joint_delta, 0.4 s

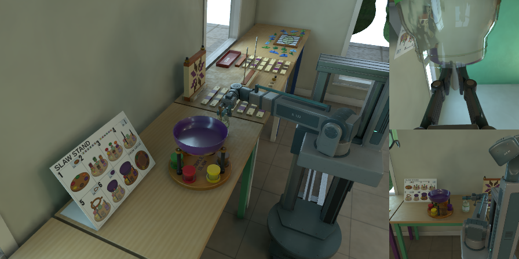R joints 108 86 55 55 85 -107 84, 99 -545 163, 100 -2 -7, 2 100 0, 12. Torso joints 530. Base. Camera 1331 -120 971, -74 -35 -58, -43 91 0

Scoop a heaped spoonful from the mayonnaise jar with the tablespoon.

R495506499499425512487488 B500500500
